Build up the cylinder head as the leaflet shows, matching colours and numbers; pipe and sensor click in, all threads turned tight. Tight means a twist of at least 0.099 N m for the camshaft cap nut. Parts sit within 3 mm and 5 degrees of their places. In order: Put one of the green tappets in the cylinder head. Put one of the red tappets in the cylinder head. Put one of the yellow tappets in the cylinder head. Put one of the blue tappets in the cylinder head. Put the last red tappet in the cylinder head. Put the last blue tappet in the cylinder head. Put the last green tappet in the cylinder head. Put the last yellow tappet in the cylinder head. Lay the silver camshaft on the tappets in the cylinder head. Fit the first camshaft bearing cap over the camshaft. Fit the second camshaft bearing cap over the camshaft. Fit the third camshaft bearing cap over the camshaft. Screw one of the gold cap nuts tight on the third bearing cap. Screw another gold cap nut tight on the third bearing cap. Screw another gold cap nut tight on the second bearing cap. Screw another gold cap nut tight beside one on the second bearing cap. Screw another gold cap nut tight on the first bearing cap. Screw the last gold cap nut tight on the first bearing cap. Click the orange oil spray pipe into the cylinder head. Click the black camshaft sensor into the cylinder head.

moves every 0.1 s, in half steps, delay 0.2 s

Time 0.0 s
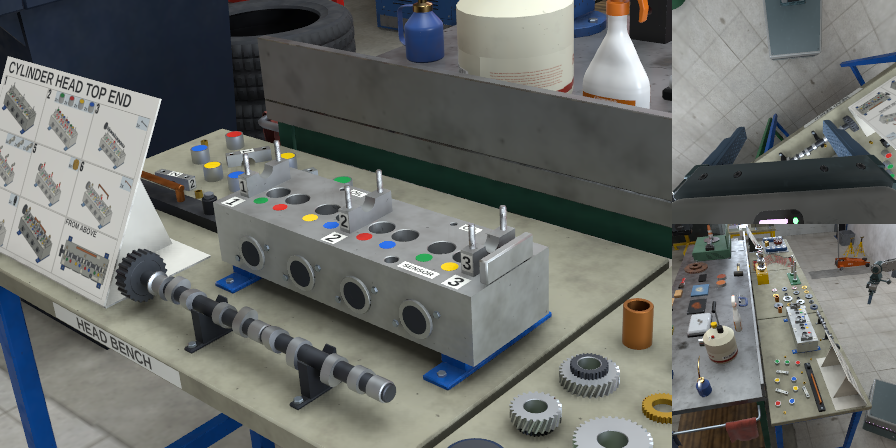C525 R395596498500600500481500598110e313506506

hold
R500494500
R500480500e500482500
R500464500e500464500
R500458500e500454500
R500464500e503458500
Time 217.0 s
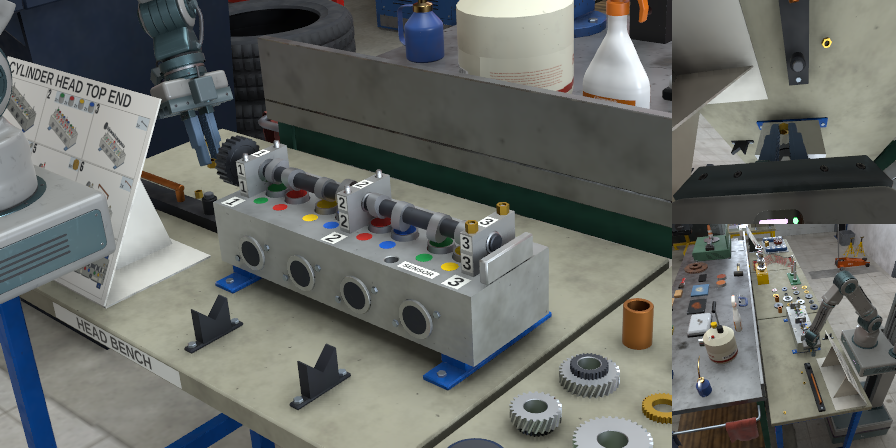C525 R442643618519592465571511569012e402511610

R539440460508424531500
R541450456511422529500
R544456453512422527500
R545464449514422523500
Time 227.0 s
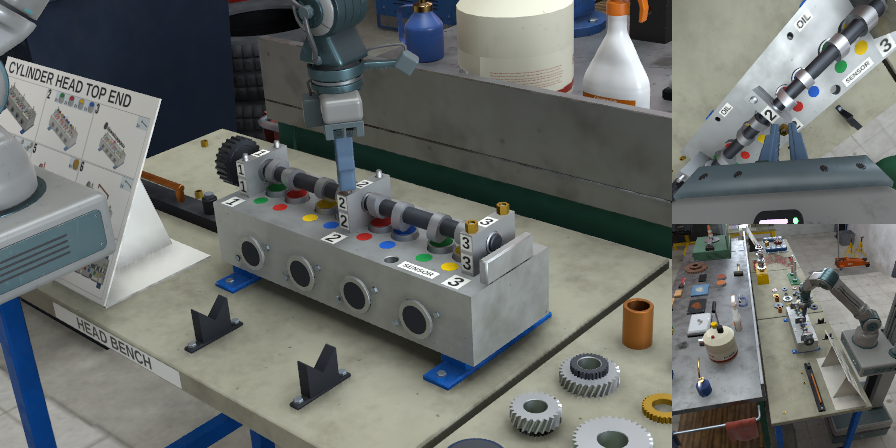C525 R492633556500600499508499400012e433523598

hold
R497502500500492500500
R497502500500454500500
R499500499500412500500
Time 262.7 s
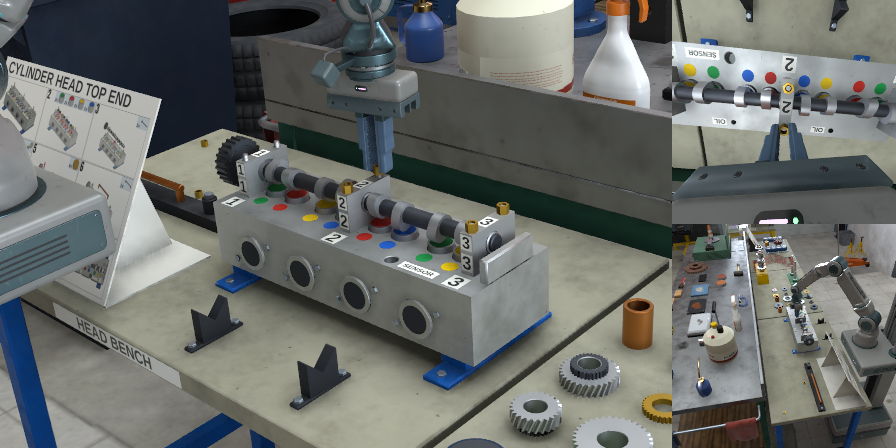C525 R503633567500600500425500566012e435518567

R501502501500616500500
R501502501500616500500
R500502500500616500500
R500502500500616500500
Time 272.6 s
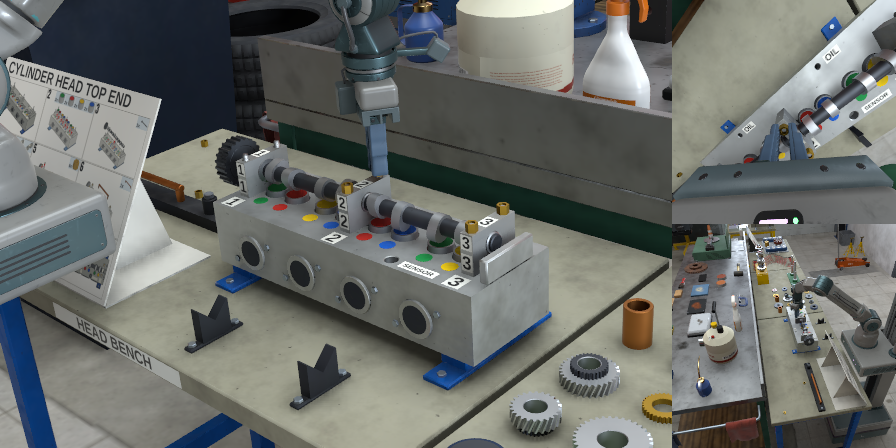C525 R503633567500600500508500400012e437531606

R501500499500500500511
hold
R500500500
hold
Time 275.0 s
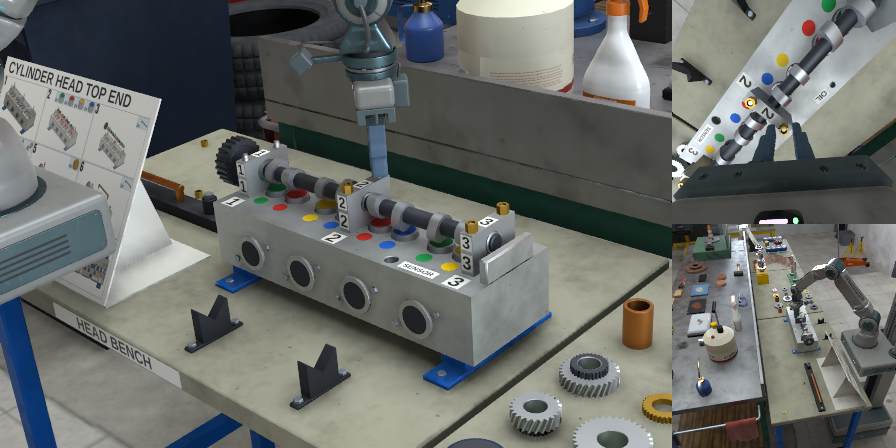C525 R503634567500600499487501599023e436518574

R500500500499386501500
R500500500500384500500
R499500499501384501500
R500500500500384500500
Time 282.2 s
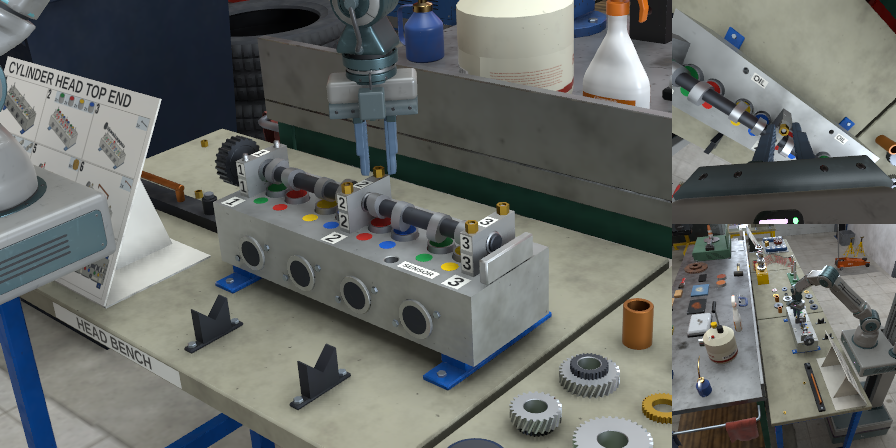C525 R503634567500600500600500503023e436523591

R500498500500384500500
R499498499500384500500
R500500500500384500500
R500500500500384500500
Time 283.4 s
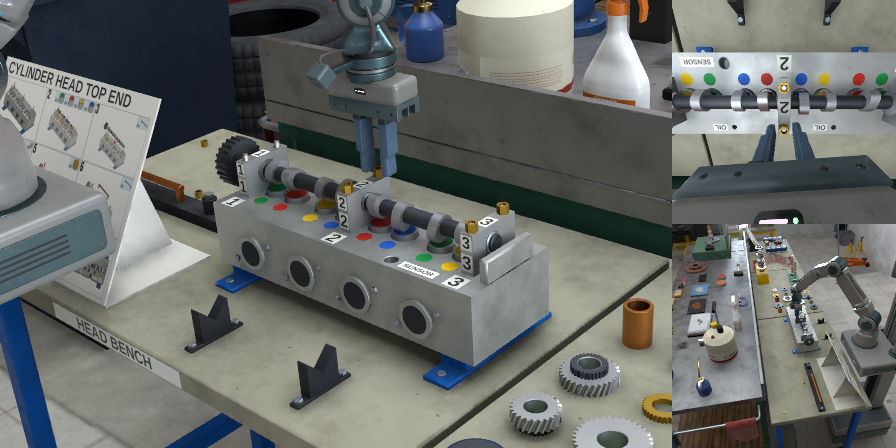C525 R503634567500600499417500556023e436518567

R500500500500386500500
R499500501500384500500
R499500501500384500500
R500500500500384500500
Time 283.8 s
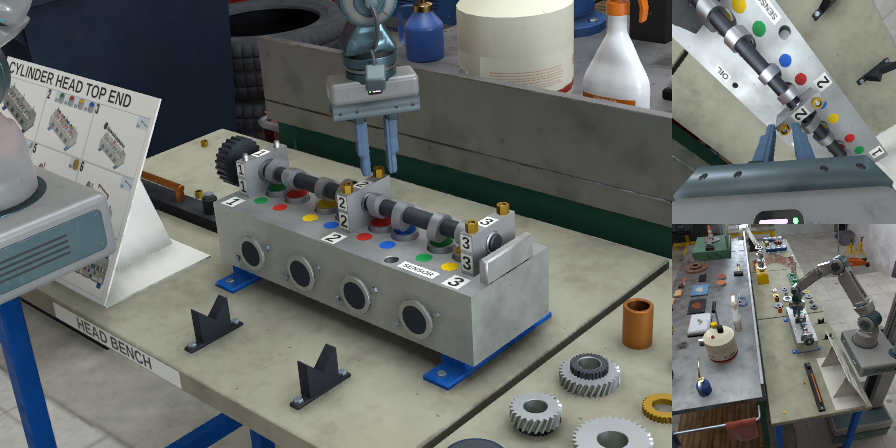C525 R503634567500600500403500477023e436518559

R499500499500386500500
R499502499500386500500
R500500500500392500500
R500500500500430500500
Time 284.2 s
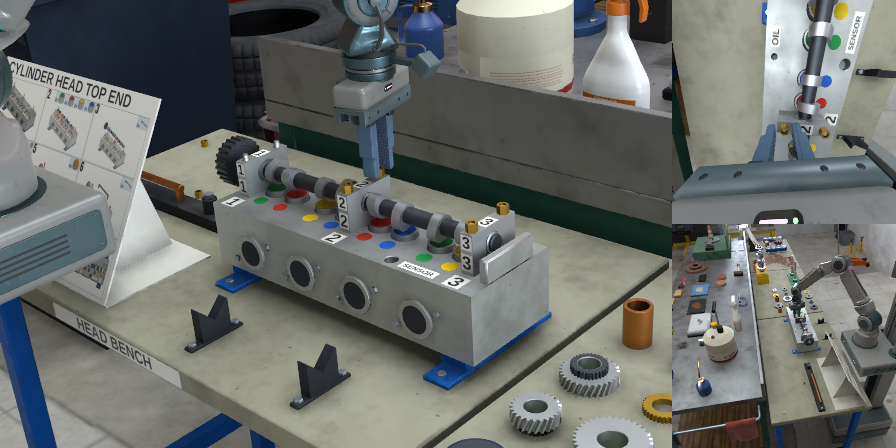C525 R503634567500600500452500412023e436520551

R500500500
R500500500500496500500
hold
hold
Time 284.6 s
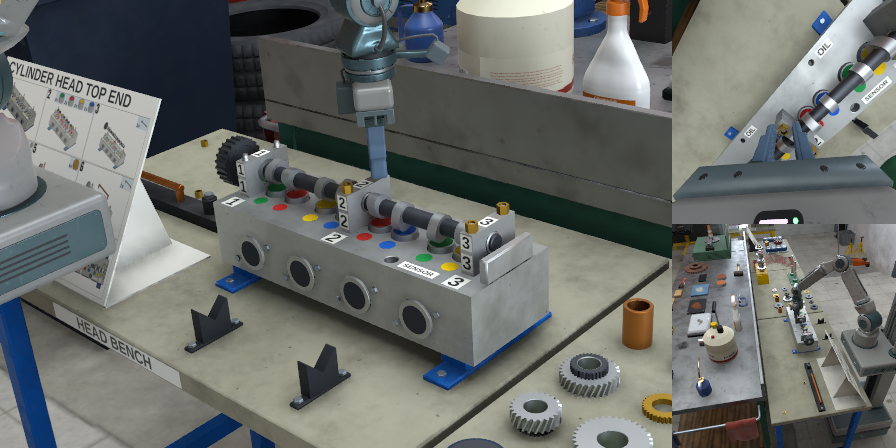C525 R503634567500600500502500400023e436521546

R500500500500500500486
hold
hold
R500500500500502500495
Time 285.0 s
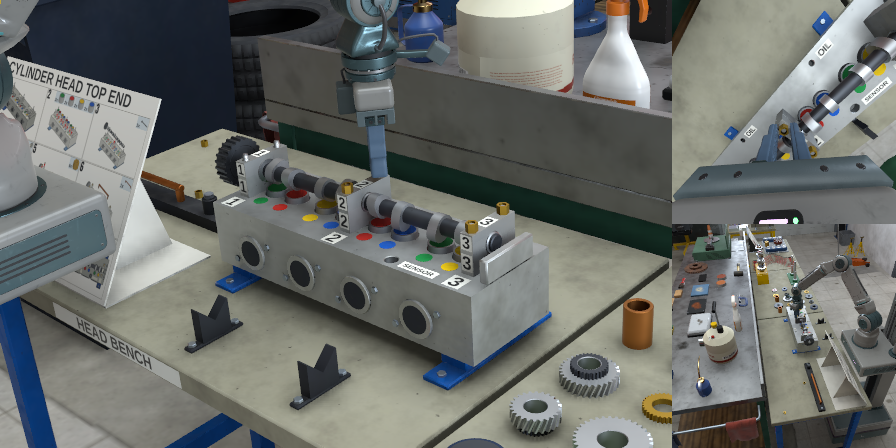C525 R503634567500600500503500400012e436521546

hold
hold
R500500500500506500504
R499500501500546500500
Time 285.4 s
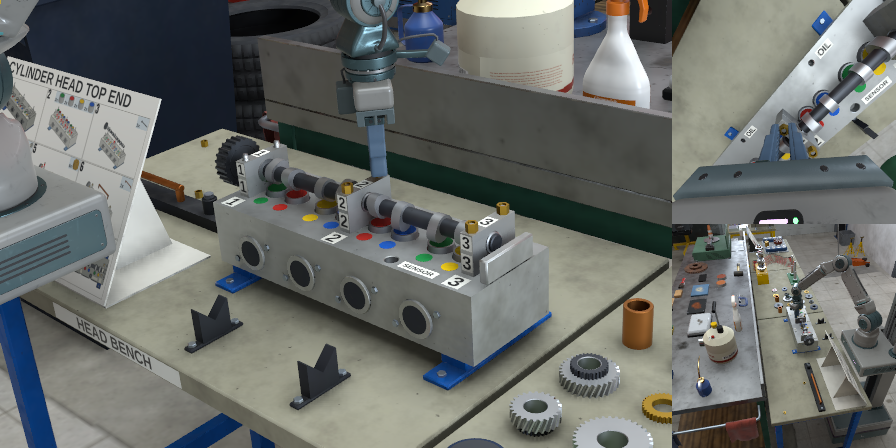C525 R503634567500600500502500400012e436521546

R499500501500590500500
R499500501500612500500
R499500501500614500500
R499500501500614500500
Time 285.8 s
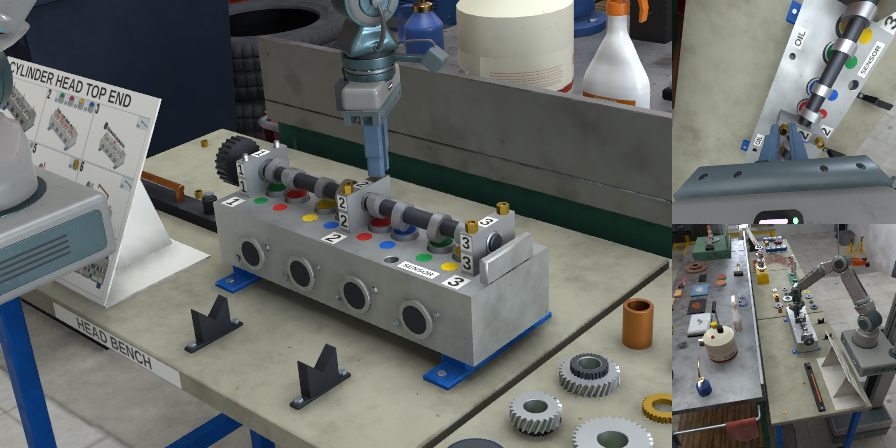C525 R503634567500600500470500405012e436520549

R499500501500616500500
R499500501500616500500
R499500501500616500500
R499500501501616499500
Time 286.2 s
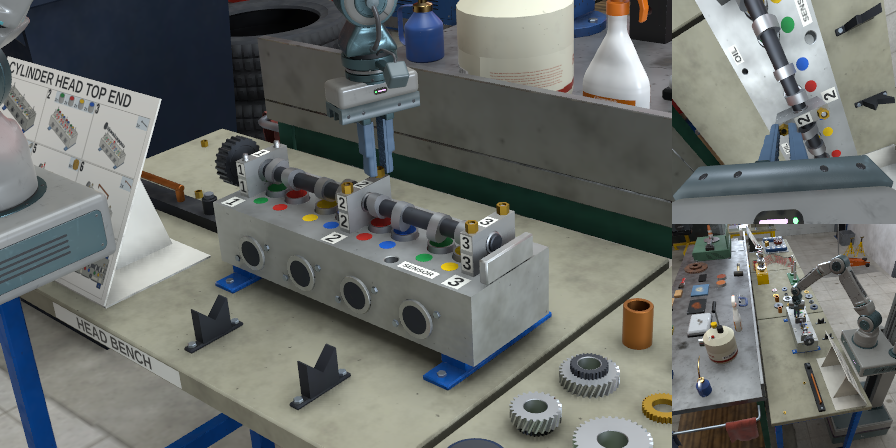C525 R503634567500600500405500468012e436519557

R499500501500616500500
R500500500500616500500
R500500500500614500500
R499500501500614500500
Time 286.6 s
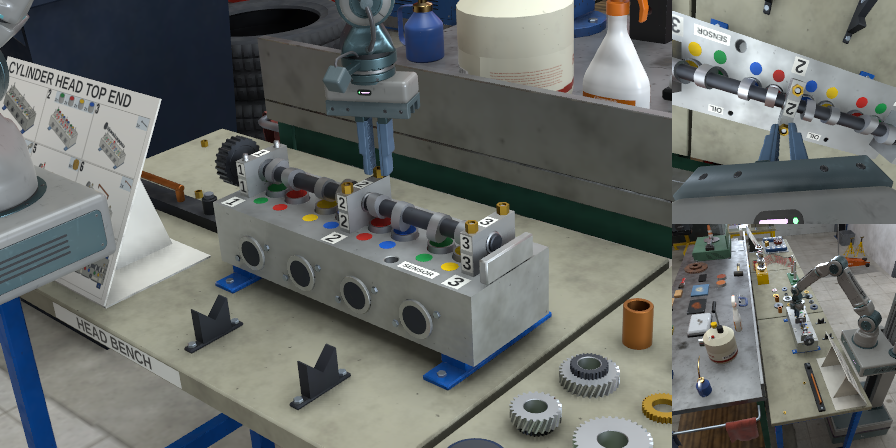C525 R503634567500600499413500549012e436518565

R499500501500616500500
R499500501500616500500
R500500500500616500500
R500500500500616500500
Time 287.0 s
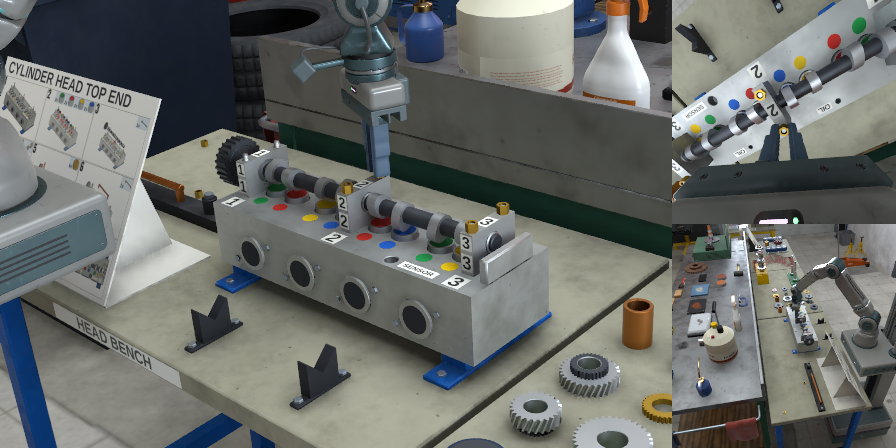C525 R503634567500600499478501597012e436518573

R500500500500616500500
R500500500500616500500
R500500500500614500500
R500500500500614500500
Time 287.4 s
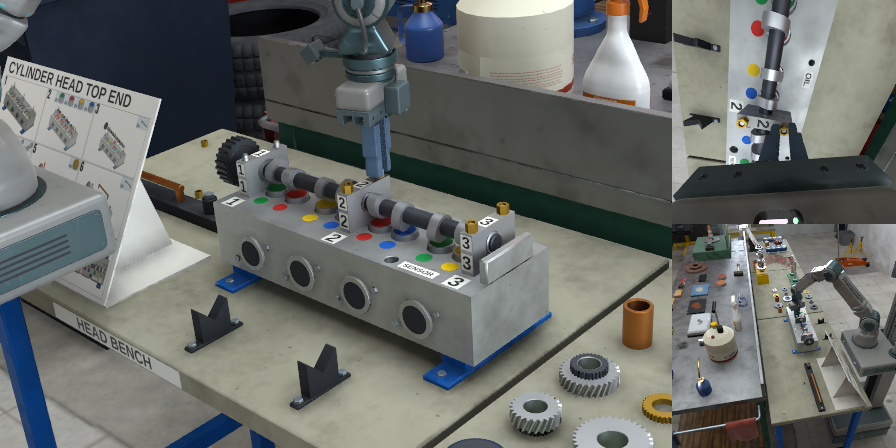C525 R503634567500600499558501582012e436520581

R500500500500616500500
R500500500500616500500
R500500500500616500500e500518547
R500500500500616500500
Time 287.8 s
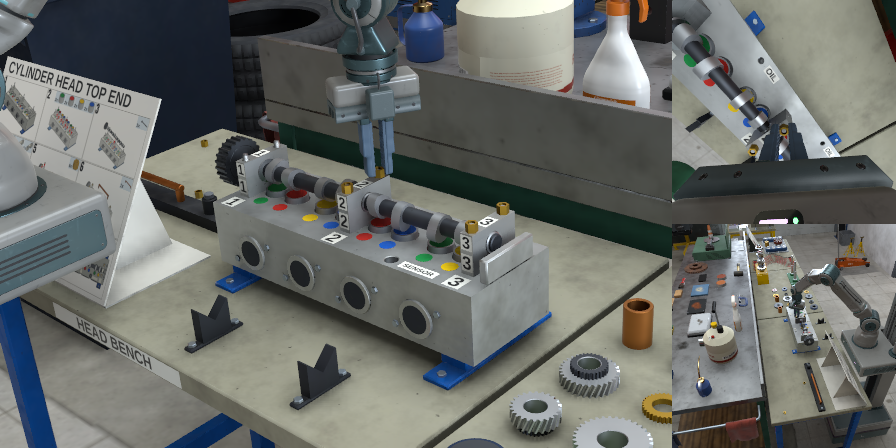C525 R503634567500600500599500512012e436522589

R500500500500616500500
R500500500500616500500
R500500500500616500500
R500500500499614501500
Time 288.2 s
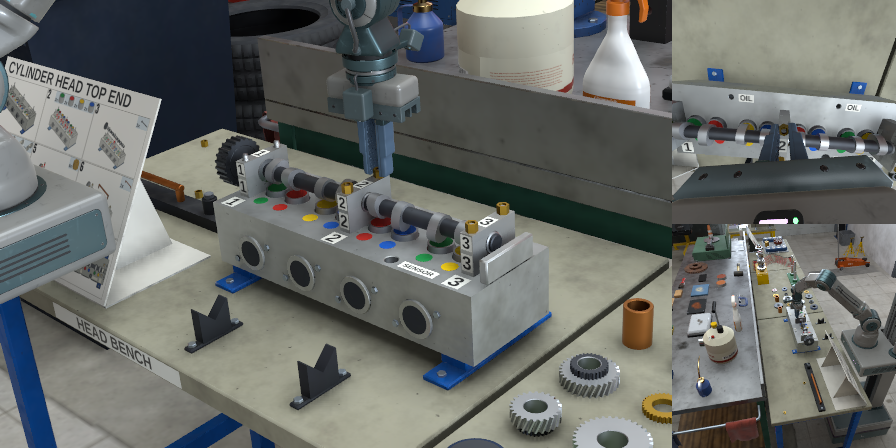C525 R503634567500600500575500434012e436526598

R500500500499610501500
R500500500500586500500
R500500500500558500500
R500500500500530500500
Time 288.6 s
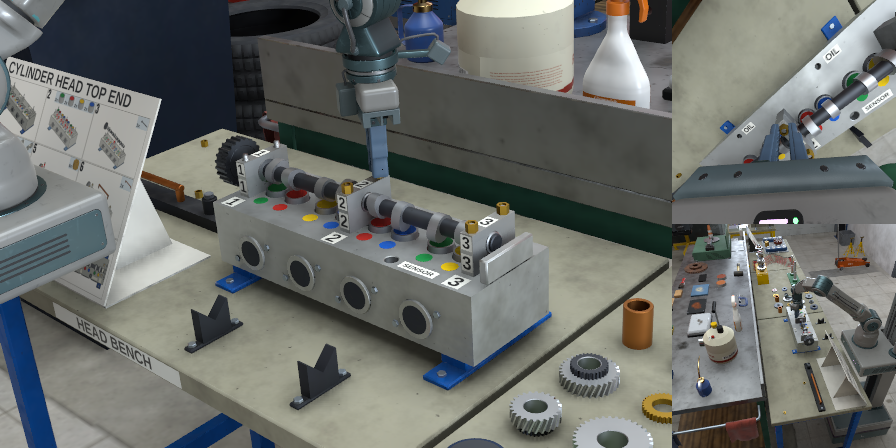C525 R503634567500600500505500400012e437531606

hold
hold
R500500500500500500514
hold
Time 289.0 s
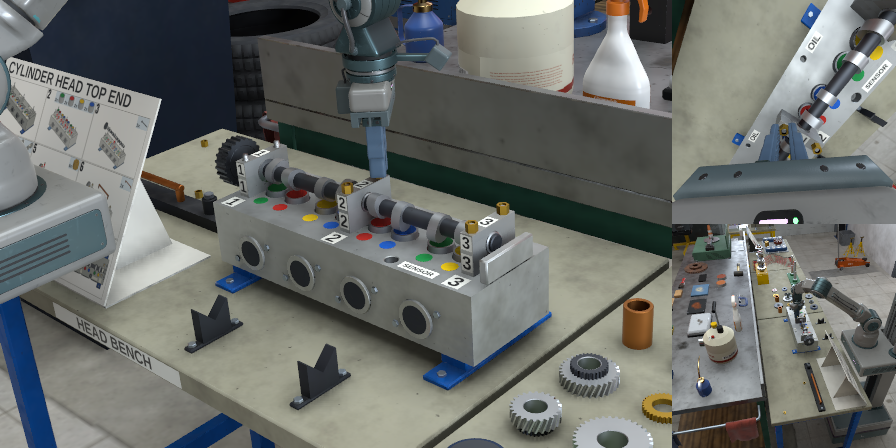C525 R503634567500600500487500401012e437533608

hold
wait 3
R491468508500490500506
R480438522500474500500
R461432543499448499500
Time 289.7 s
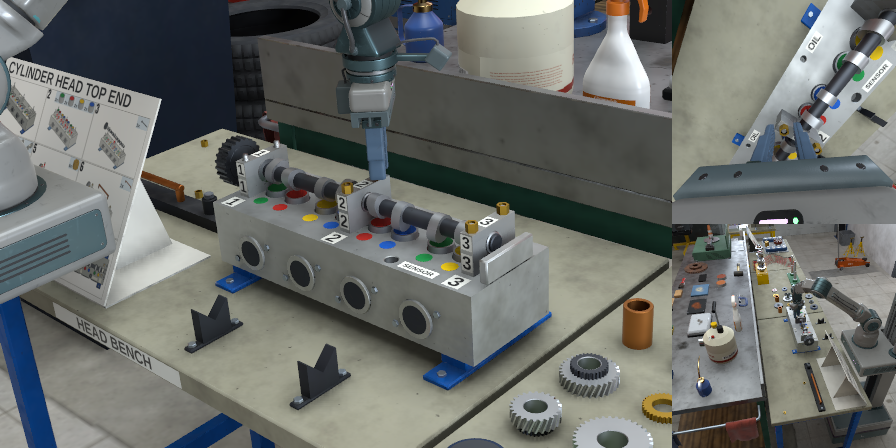C525 R503634567500600500487500401026e437533608

R447448561500426500500
R440466571500414500500
R439482572499412501500
R437494573499412501500
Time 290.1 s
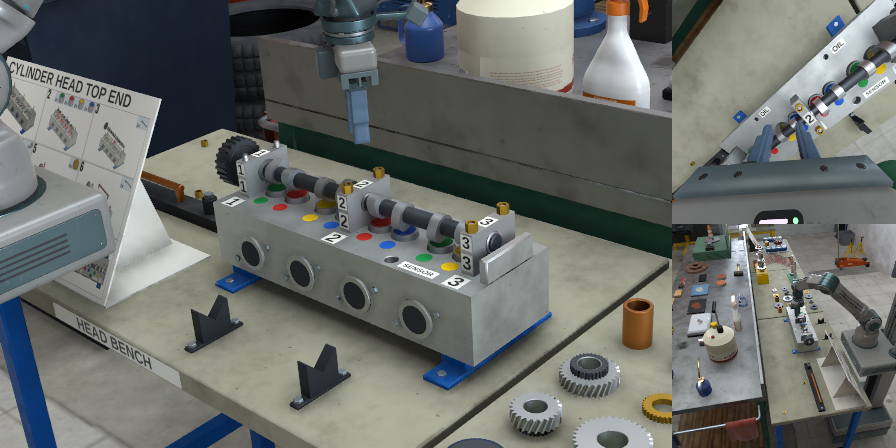C525 R496622575501600500521500402032e425522608

R439502572500412500500
R439508572500412500500
R439512572500412500500
R439516572499412501500
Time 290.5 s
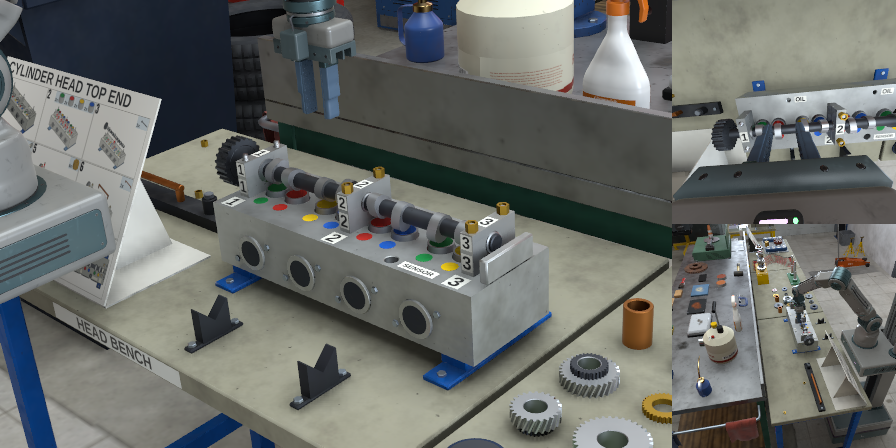C525 R484620591501600499575499434032e412512606

R439518572500412503500
R439522572501412501500
R439524572501412501500
R437528571500412500500
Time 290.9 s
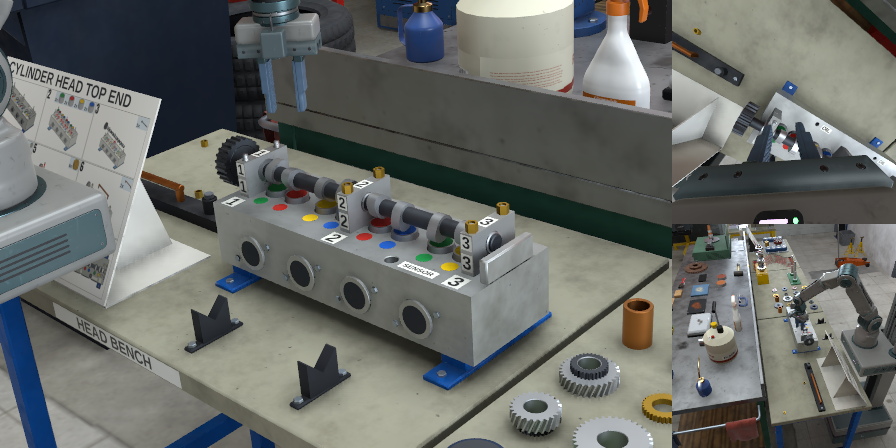C525 R471623606500600499600500493032e404508604

R437532573500412500500
R437534573500412500500
R439538572500412500500
R439542572501412501500
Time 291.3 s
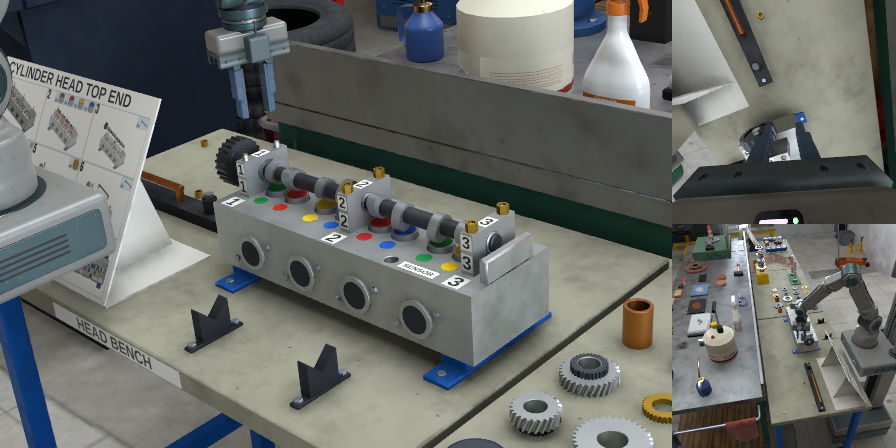C525 R459629622500600499584500554032e400507604

R439546572501412501500
R439550572500412500500
R439554572500412500500
R440562571500414500500
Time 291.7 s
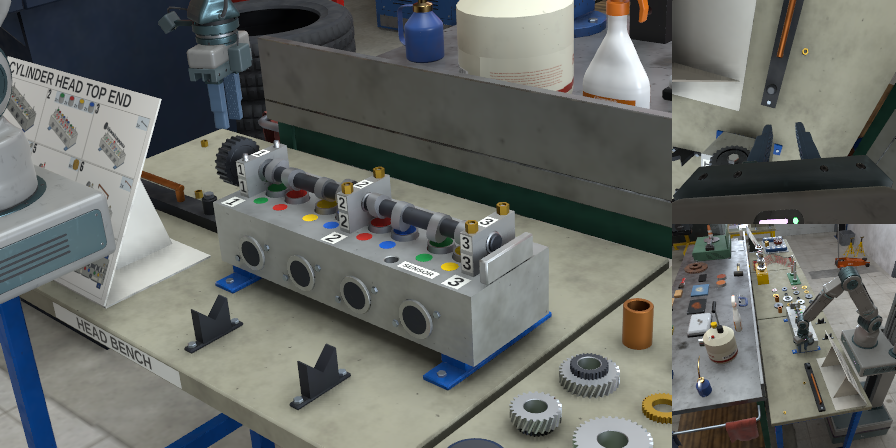C525 R446638637500600499534500594032e400509609

R443570568500418500500
R446580562501426501500
R452584554501434501500
R468584539500454500500
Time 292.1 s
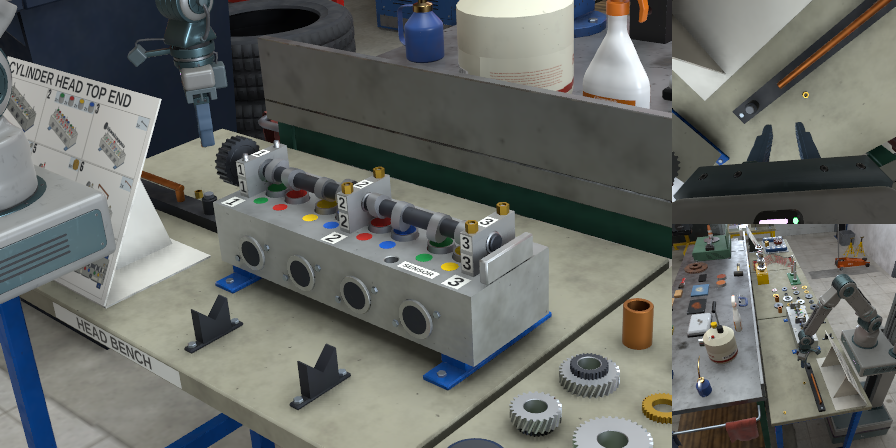C525 R434651652501600499473501596032e402517619

R481574524500474500500
R493546510501488501500
hold
hold
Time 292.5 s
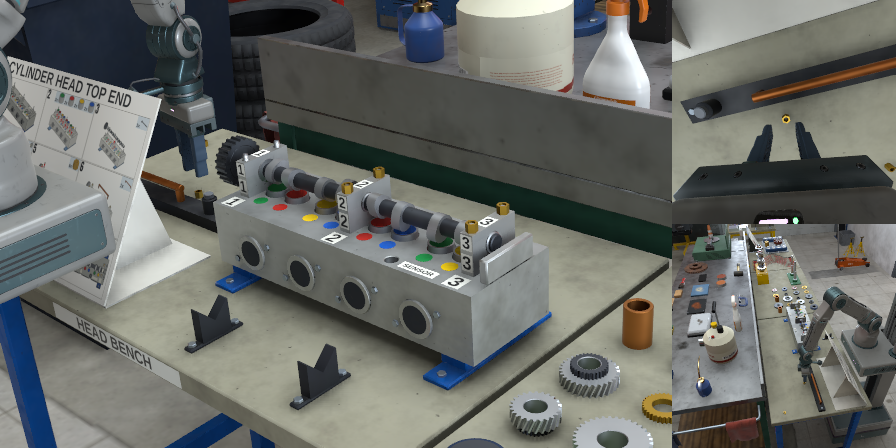C525 R427668661501600499441501580032e406529631

hold
hold
hold
hold
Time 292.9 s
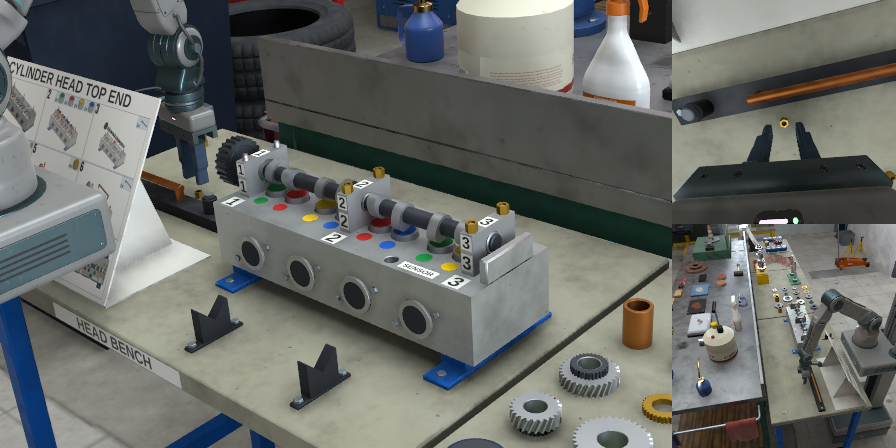C525 R427670661500600500439500579032e408530632

hold
R500502500499492499500
R500508500499484499500
R500528500501484499500
R500544500501490499500
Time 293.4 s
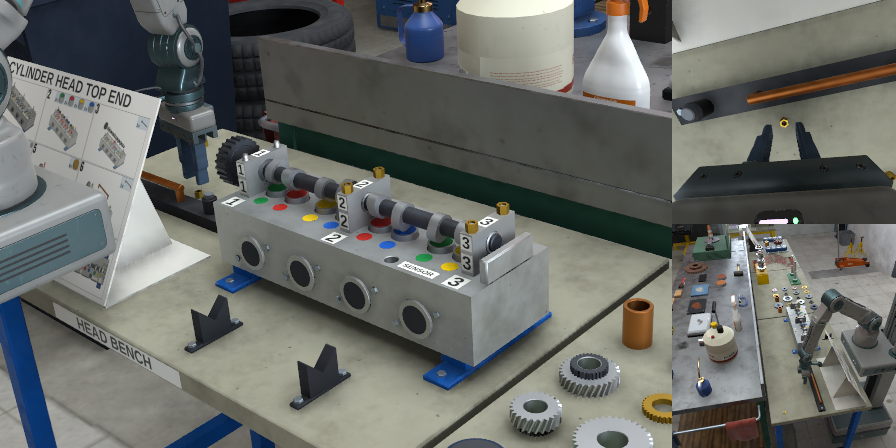C525 R427670661500600499439500579032e407531632

R500534500500496500500
hold
hold
hold
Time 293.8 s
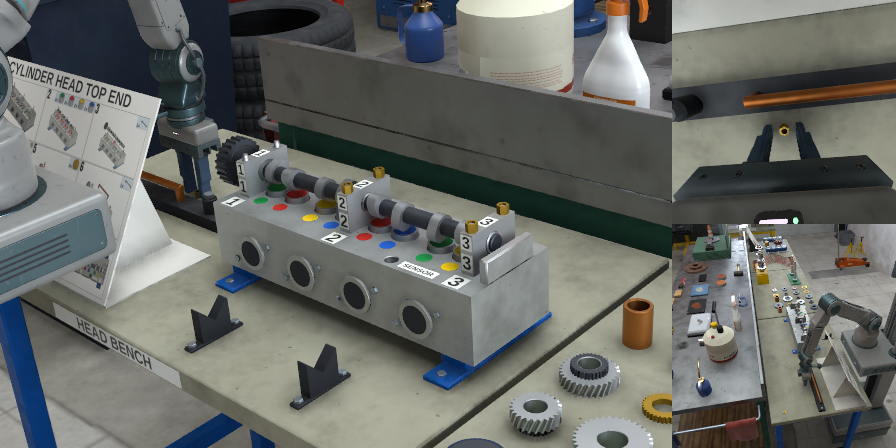C525 R427677661501600499431501573032e409536635

hold
R500500500500500500477
hold
hold
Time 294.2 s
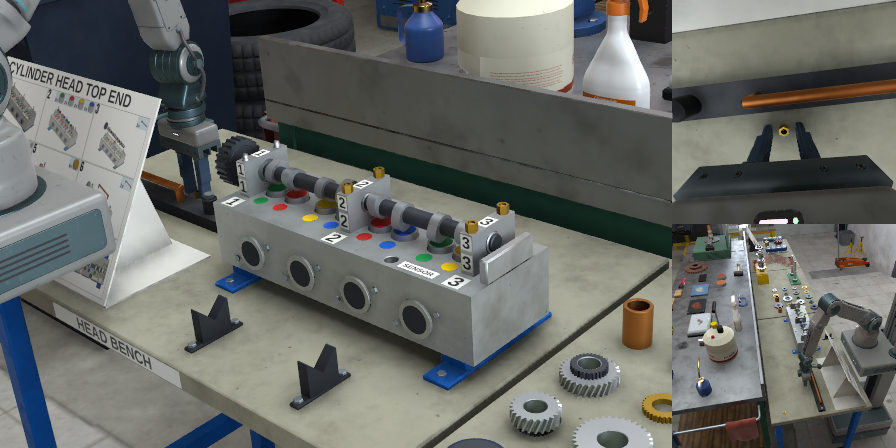C525 R427677661501600499432501573032e410536635

R500500500500500500495
hold
hold
R500500500500500500504
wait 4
R503472494500494500500
R506442486500484500500
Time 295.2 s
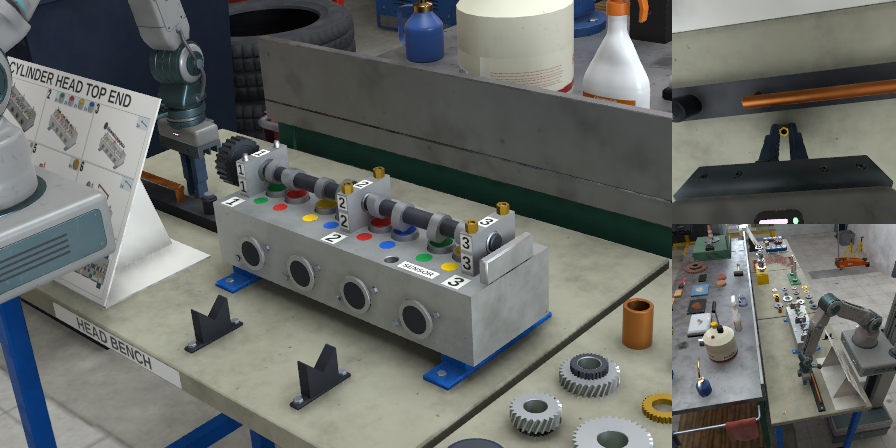C525 R427677661501600499432501573012e410536635

R515420469500466500500
R524414453500446500500
R530416439499430501500
R531420432499422501500
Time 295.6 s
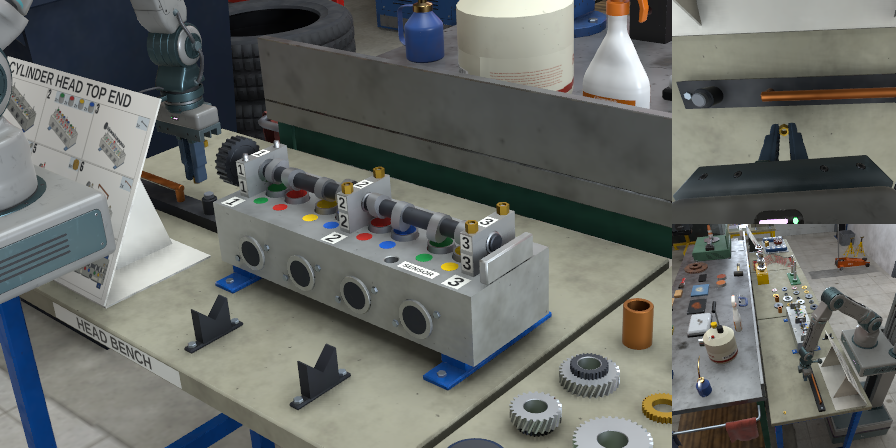C525 R428667658501600500423501564012e409527628

R534424429500416500500
R536428425500412500500
R537434420499410501500
R539438419497406500500
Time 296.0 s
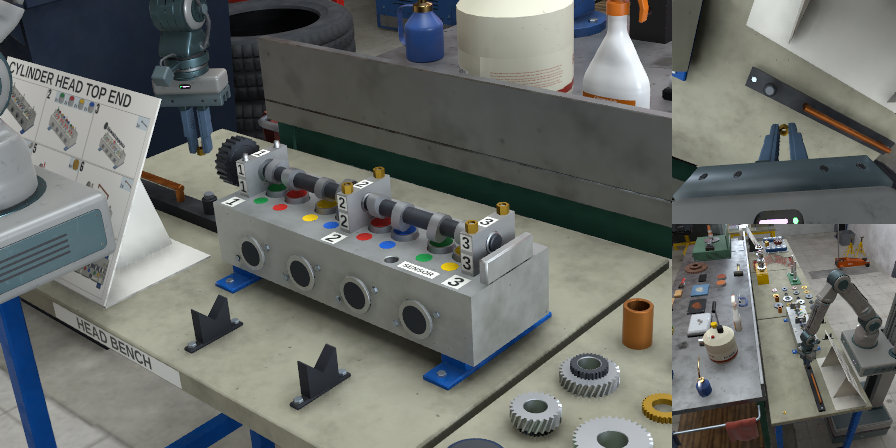C525 R434650645500600500401500514012e413514607

R540440418499404499500
R540444415500402500500
R542448413499400501500
R543454412499396501500
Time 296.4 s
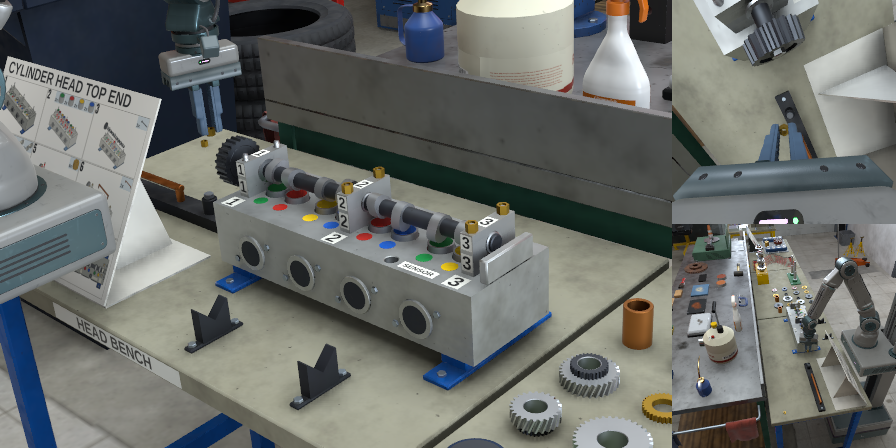C525 R441636628500600500414500449012e413505585

R543460412499396501500
R542468411500396500500
R540486412500398500500
R538506418500404500500e507506455
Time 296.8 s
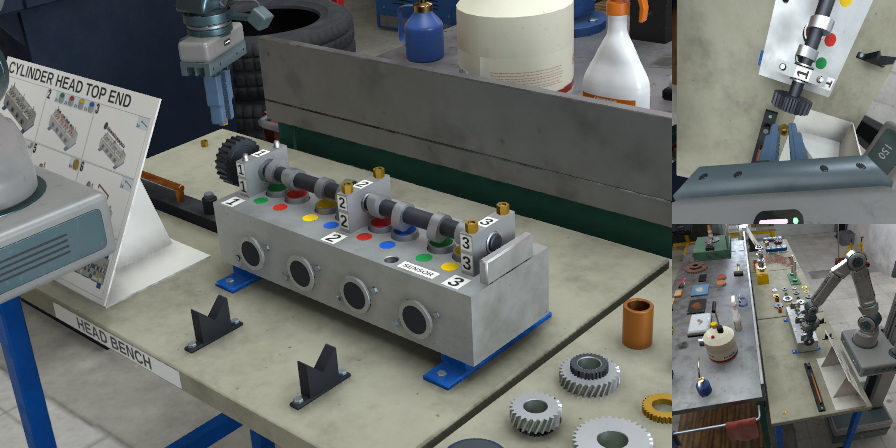C525 R449626609500600500470500405012e409501569

R528528443500432500500
R515540472500464500500
R506530492
R501512499
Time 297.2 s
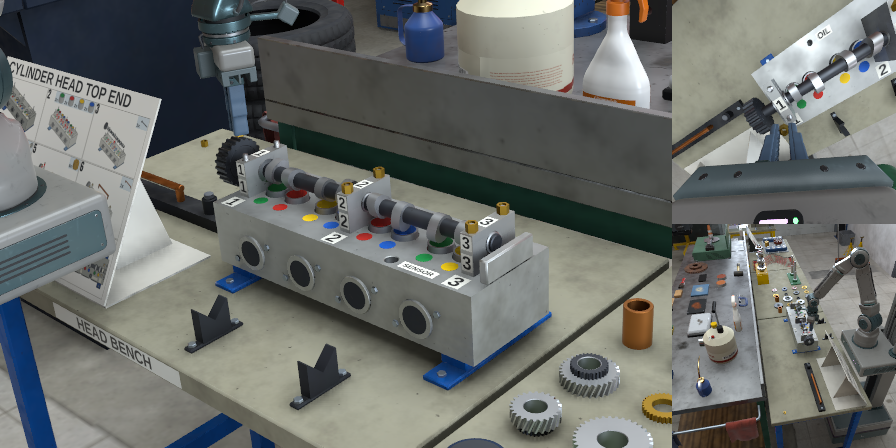C525 R456627593499600500533500406012e409502559

R499502499500500500500
hold
R500500500
hold
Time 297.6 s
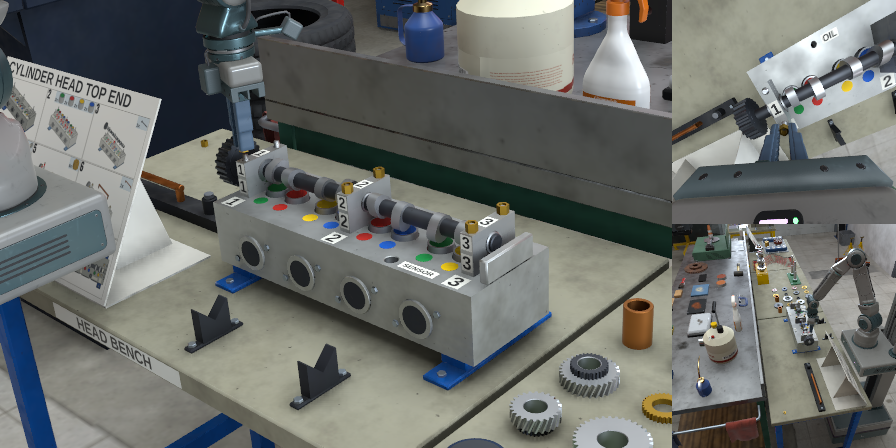C525 R457631592499600500539500408012e413504558

hold
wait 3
R501504501
R501508501
R500512500
